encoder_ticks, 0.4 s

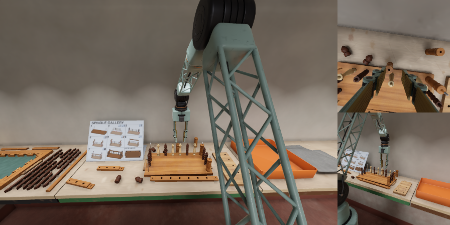R joints 14 27 102 -1 51 7, 735 -175 994, -1 -1 -100, -33 -94 1, 50. Torso joints 11. Base. Head -21 20. Camera 67 177 1482, 88 -34 -34, -36 -93 0
2202,2357,3213,2036,2624,2123,50,11,0,0,2048,1809,2276

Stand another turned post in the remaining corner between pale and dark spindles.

2193,2369,3220,2050,2600,2124,50,11,0,0,2048,1809,2276
